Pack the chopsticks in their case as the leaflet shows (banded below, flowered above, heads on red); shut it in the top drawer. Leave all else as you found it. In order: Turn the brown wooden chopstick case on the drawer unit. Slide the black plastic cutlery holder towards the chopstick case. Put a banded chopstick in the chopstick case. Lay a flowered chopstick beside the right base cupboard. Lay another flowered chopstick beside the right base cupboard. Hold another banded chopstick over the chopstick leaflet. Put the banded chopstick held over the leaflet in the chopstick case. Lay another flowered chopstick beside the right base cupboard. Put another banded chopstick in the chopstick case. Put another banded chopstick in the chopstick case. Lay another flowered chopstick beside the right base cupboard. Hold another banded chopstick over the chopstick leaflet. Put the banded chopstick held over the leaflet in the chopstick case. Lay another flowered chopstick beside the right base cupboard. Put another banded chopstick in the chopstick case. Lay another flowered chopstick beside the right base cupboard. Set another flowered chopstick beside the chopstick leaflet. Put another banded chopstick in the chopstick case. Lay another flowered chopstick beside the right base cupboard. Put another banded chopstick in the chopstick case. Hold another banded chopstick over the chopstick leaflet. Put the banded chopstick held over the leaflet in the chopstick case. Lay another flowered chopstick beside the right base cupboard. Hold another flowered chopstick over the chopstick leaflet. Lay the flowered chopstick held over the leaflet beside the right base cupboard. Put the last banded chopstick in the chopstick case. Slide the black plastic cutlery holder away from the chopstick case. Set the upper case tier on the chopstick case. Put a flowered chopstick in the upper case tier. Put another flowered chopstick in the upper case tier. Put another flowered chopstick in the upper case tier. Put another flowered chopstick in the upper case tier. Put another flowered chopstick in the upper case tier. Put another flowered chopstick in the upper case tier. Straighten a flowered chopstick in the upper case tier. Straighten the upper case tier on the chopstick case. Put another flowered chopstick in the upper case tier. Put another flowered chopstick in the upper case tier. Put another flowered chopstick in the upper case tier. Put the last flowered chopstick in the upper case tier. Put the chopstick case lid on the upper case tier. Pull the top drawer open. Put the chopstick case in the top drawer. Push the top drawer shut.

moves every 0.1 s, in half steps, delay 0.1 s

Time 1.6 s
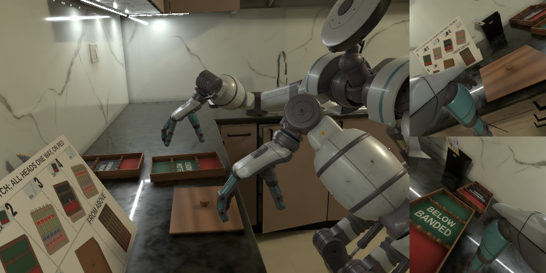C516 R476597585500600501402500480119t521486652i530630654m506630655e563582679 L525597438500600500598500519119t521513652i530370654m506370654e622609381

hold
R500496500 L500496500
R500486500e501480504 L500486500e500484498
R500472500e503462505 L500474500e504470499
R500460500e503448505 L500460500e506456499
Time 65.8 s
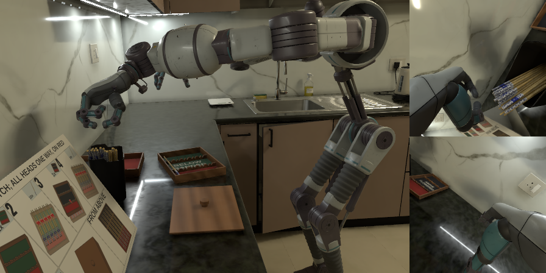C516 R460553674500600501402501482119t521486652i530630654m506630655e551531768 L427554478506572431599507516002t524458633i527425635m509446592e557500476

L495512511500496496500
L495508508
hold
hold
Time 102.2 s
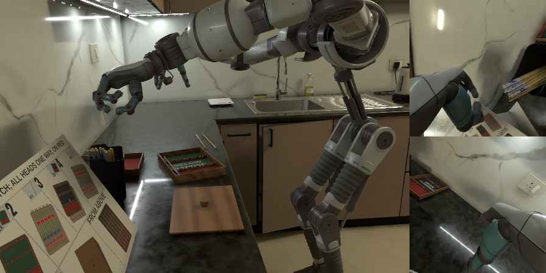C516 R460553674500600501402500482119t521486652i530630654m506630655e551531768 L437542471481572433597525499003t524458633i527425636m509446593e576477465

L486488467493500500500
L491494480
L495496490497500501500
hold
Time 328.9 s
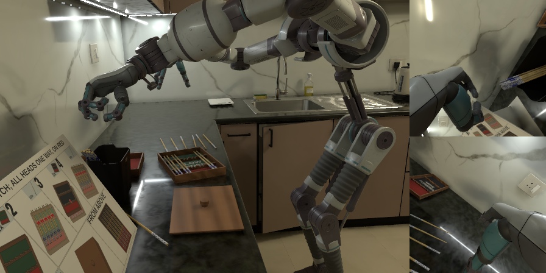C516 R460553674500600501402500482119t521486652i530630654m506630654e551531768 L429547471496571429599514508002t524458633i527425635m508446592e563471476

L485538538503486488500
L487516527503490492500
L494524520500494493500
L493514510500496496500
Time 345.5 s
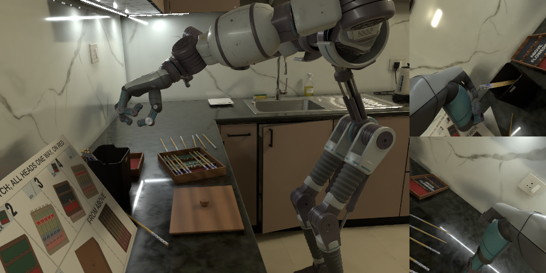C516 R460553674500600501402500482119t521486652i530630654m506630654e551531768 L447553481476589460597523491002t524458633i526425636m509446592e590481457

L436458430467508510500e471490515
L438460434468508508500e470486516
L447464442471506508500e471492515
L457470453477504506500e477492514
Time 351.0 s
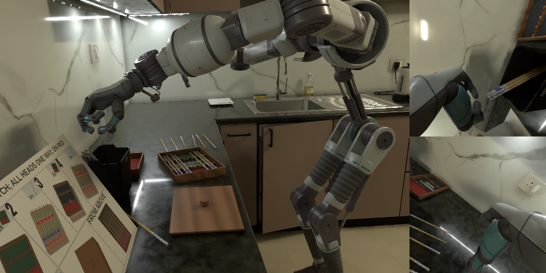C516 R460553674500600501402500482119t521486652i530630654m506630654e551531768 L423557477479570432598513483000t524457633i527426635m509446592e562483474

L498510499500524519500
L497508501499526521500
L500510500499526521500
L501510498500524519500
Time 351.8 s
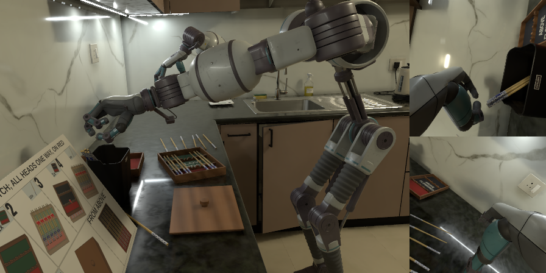C516 R460553674500600501402500482119t521486652i530630654m506630654e551531768 L421560478441559445580536452001t524457633i527426636m509446592e577498462

L496512500500504504500e503514499
L495512504
L498510503
L499506502
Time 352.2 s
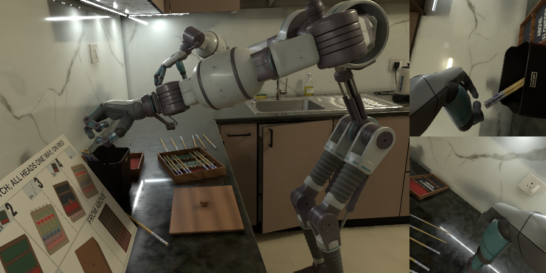C516 R460553674500600501402500482119t521486652i530630654m506630654e551531768 L420562478437557447578538450001t524457633i527426636m509446592e579502461

hold
hold
hold
hold
L496524509
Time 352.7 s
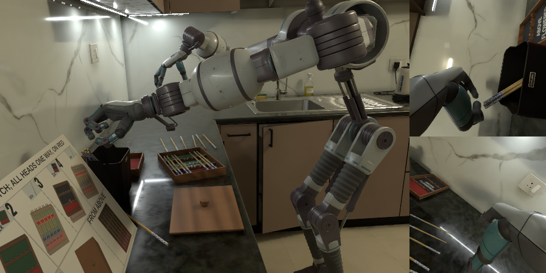C516 R460553674500600501402500482119t521486652i530630654m506630654e551531768 L420562478437557447578538450001t524457633i527426636m509446592e578503461

L494544517
L489554517
L487540506
L486530496
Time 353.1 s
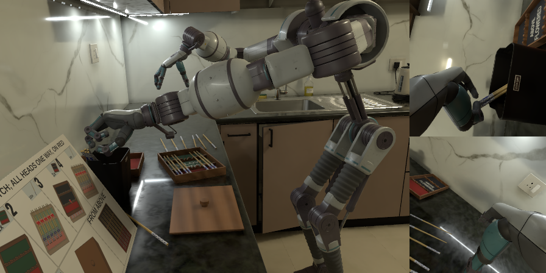C516 R460553674500600501402500482119t521486652i530630654m506630654e551531768 L418570481438557447578538450001t524457633i527426636m509446592e576508463

L486522489e487512508
L490510489
hold
hold
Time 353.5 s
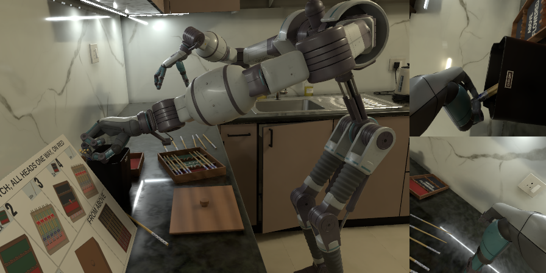C516 R460553674500600501402500482119t521486652i530630654m506630654e551531768 L416574479437557447578538450001t524457633i527426636m509446592e573511465

hold
hold
Lt500499500
Lt500496500
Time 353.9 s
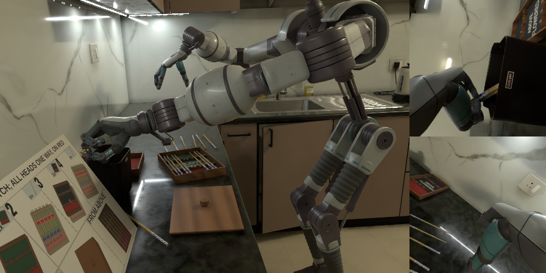C516 R460553674500600501402500482119t521486652i530630654m506630654e551531768 L416574479437557447578538450001t524457633i527426636m509446592e574511465

hold
Lt500501500i500501500
Lt500500499i501503499m500500499
Lt500499498i501504498m500501496
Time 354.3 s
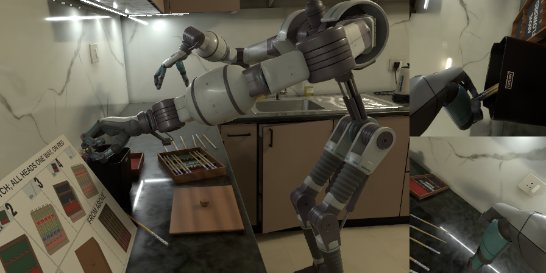C516 R460553674500600501402500482119t521486652i530630654m506630654e551531768 L416574479437557447578538450000t524455633i527426636m509446592e574511465

hold
Lt500497499i500503499m500500496
Lm500500496
Lm500500496
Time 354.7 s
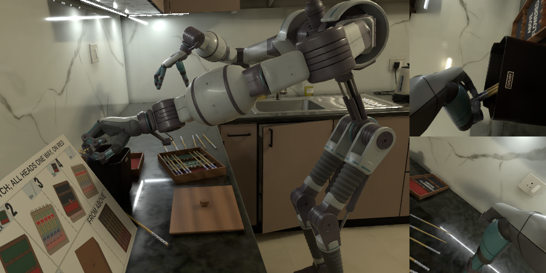C516 R460553674500600501402500482119t521486652i530630654m506630654e551531768 L416574479437557447578538450000t524455633i527429635m509446588e574511465

Lm500500496
Lm500500496
Lm500499497
Lm500499498
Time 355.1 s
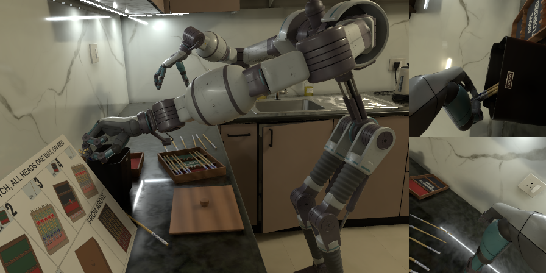C516 R460553674500600501402500482119t521486652i530630654m506630654e551531768 L416574479437557447578538450000t524455633i527429635m509446583e574511465

Lm500499498
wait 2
Lt500498499i500501500
Lt500499500
Lt500501500i500499500m500500501
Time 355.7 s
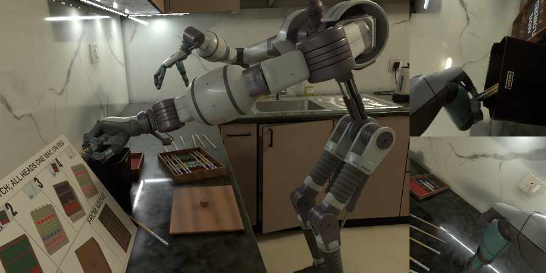C516 R460553674500600501402500482119t521486652i530630654m506630654e551531768 L416574479437557447578538450000t524455633i527429635m509445580e574511465

L502500501
L503498502
hold
Li500499500m500501504
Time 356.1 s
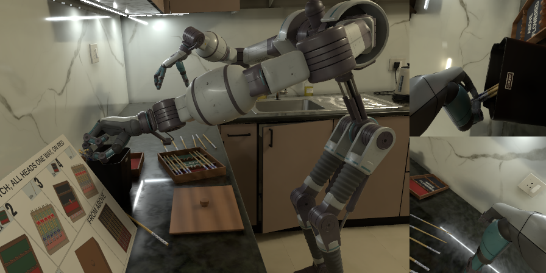C516 R460553674500600501402500482119t521486652i530630654m506630654e551531768 L416574480437557447578538450000t524456633i527428635m509445581e574511464

Lm500500507
Lm500500508
Lm500500507
hold
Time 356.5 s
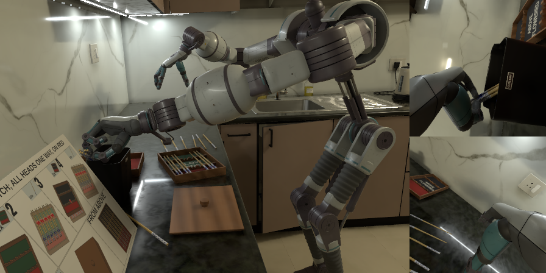C516 R460553674500600501402500482119t521486652i530630654m506630654e551531768 L416574480437557447578538450000t524456633i527427635m509446589e574511464

Lt500497500i500503500m500500503
Lt500495500i500504500
Li500504500
Lt500500499i500501499
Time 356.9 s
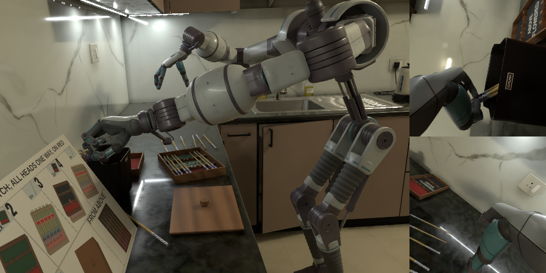C516 R460553674500600501402500482119t521486652i530630654m506630654e551531768 L416574480437557447578538450000t524453633i527429635m509446592e574511464

Lt501500499i501501498m500500496
hold
Lt501497499i501503499
Li500503500m500500496
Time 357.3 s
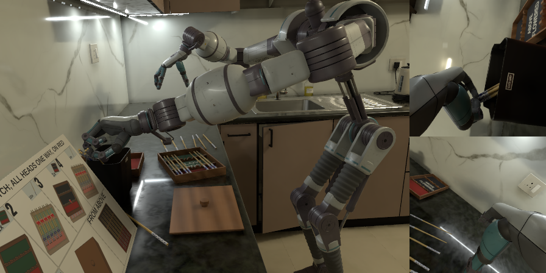C516 R460553674500600501402500482119t521486652i530630654m506630654e551531768 L416574480437557447578538450000t524453632i528429634m509446589e574511464

Lm500500496
Lm500500496
Lm500500496
Lm500500496
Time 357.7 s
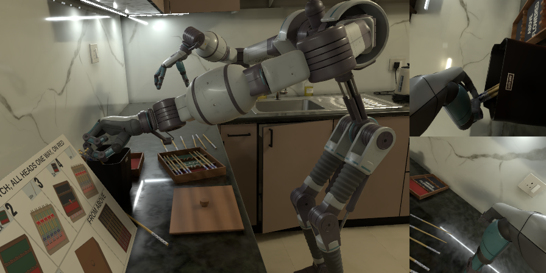C516 R460553674500600501402500482119t521486652i530630654m506630654e551531768 L417574480437557447578538450000t525453632i527430635m509446585e574511464

Lt500499500i500501500m500500499
Lt500500499i500501500m500500502
Lt500501500i500499500m500500503
Lt500501500
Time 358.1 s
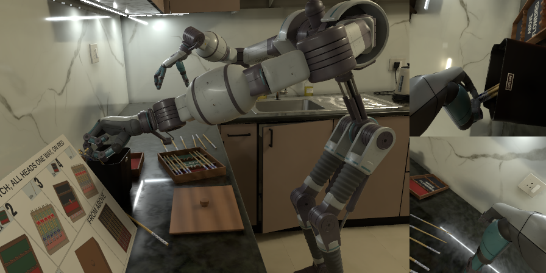C516 R460553674500600501402500482119t521486652i530630654m506630654e551531768 L417574480437557447578538450000t524453632i527430635m509446583e574511464

Lt500501500i500498500
Lt500502500
Lt500504500i499497500
Lt500503500m500500502
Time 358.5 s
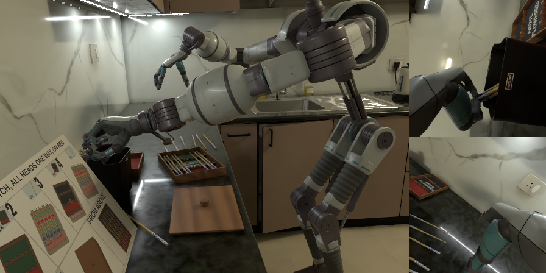C516 R460553674500600501402500482119t521486652i530630654m506630654e551531768 L416574480437557447578538450000t524455632i527428635m509446585e574511464

Lt500502501m500500505
Li500499500m500500506
L504496505t500501501m500500505
L510490511
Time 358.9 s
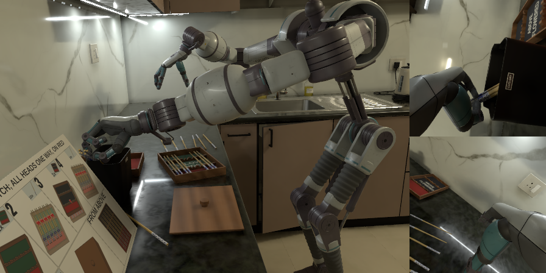C516 R460553674500600501402500482119t521486652i530630654m506630654e551531768 L416574480437557447578538450002t524458633i527425635m509446590e574511464

L514484516m500500502
L515480517
L515480517
L515482517
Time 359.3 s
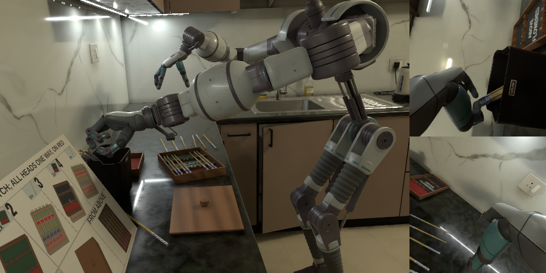C516 R460553674500600501402500482119t521486652i530630654m506630654e551531768 L419570483437557447577539450002t524458633i527425635m509446592e576509463

L513488513
L506492506
hold
hold
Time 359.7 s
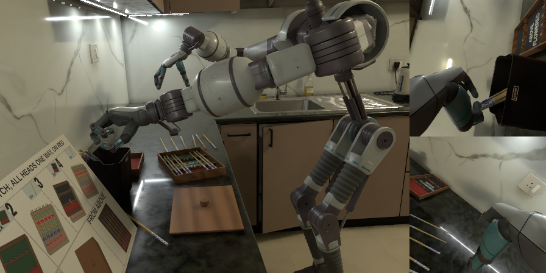C516 R460553674500600501402500482119t521486652i530630654m506630654e551531768 L421568485437557447578538450002t524458633i527425635m509446592e577507462

hold
L503466481501492498500e501470498
L507434459499482497500e505446496
L509414446499478494500e508434495
L513426444499478490500e503438499
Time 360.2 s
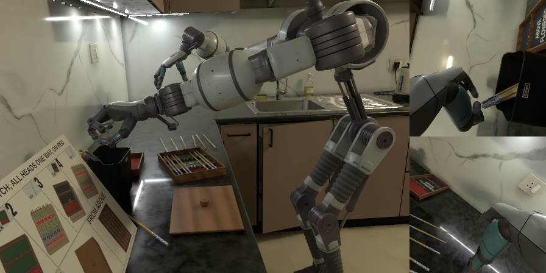C516 R460553674500600501402500482119t521486652i530630654m506630654e551531768 L422561481441557443580538454002t524458633i527425635m509446592e578501462

L511426438500478488500e507436500
L510430437504478486500
L510446440505482484500
L508456451504488486500
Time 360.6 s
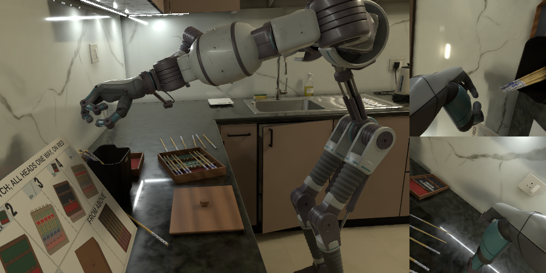C516 R460553674500600501402500482119t521486652i530630654m506630654e551531768 L425547468454561436589532468002t524458633i527425635m509446592e579489461

L508470462505492489500
L506480473504494491500
L502488482
L499492490501498498500e498486503
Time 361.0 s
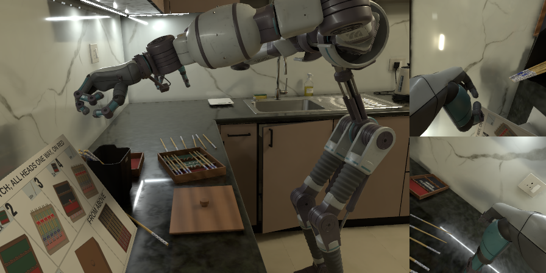C516 R460553674500600501402500482119t521486652i530630654m506630654e551531768 L427540459464567435593526474002t524458633i527425635m509446592e580483462

L500498496501498498500
hold
hold
hold
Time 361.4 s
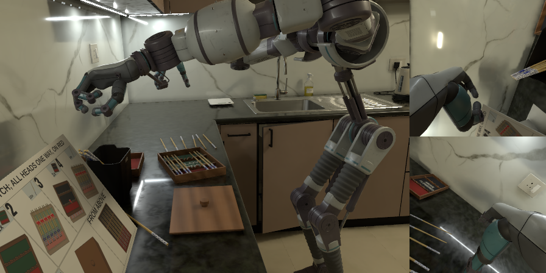C516 R460553674500600501402500482119t521486652i530630654m506630654e551531768 L427539458466568435594524476002t524458633i527425635m509446592e580481462

L494522524500492493500
L487542549501486484500
L482556565499482480500
L481552562499480480500e424494551
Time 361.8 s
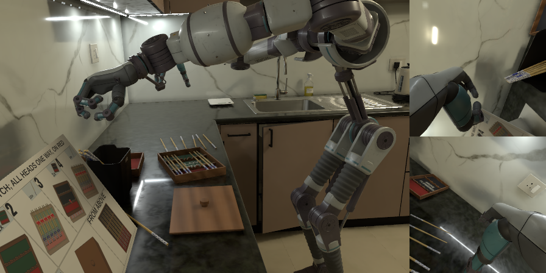C516 R460552674500600501402500482119t521486652i530630654m506630654e551531768 L426544464474570433597518482002t524458633i527425635m509446592e575481465

L486546555499482483500e432494549
L491534544500486486500
L496526528499490490500
L496520521500494493500
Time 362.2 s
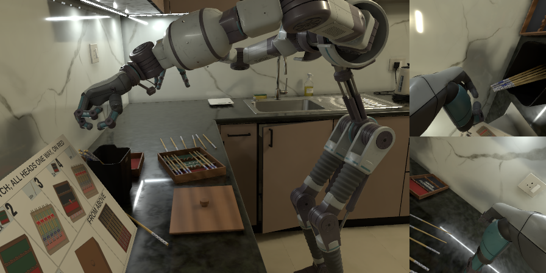C516 R460553674500600501402501482119t521486652i530630654m506630654e551530768 L424553474490572431600507493002t524458633i527425635m509446592e561480475

L497512512500496496500
L497506508
hold
hold
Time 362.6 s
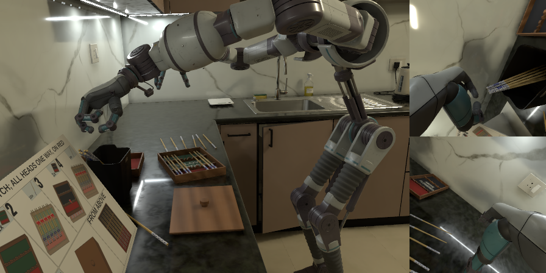C516 R460553674500600501402501482119t521486652i530630654m506630654e551530768 L424556476494572431600504495002t524458633i527425635m509446592e558481478

L500502500
hold
hold
hold
Lt500501501i500498502m500500501
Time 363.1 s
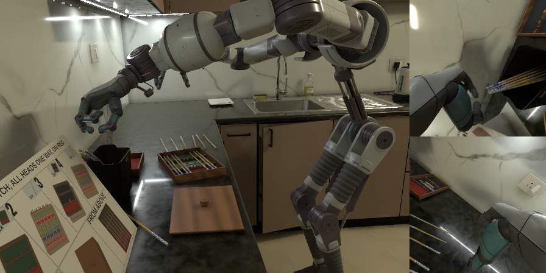C516 R460553674500600501402500482119t521486652i530630654m506630654e551530768 L424556476494572431600504495002t524458633i527425635m509446592e557481478

Lt500509509i498487513m499499514
Lt500530520i500467520m498488539
Lt498545518i505454515m499453556
Lt498544509i507463505m501428546
Lt499527500i507481499m502436523
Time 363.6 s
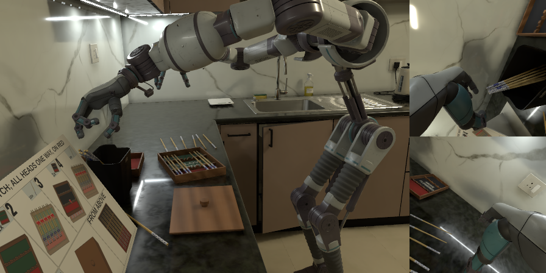C516 R460553674500600501402500482119t521486652i530630654m506630654e551530768 L424556476494572431600504495050t524485652i526393655m507434631e557481478

Lt499512499i504494500m502469504
Lt499506499i502497500m501488500
Li501496500
Lm500496500
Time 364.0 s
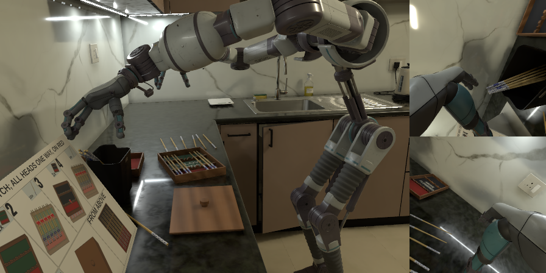C516 R460553674500600501402500482119t521486652i530630654m506630654e551530768 L424556476494572431600504495119t522512652i533373655m509374654e557481478

L502500501t500499500i500502500m500501499
L507496512509500497500t500496502i500506501m500505500
L514490526522502495500t500492501i500508500m500508500
L518486535530504498500t500490501i500506499m500510500e527490480
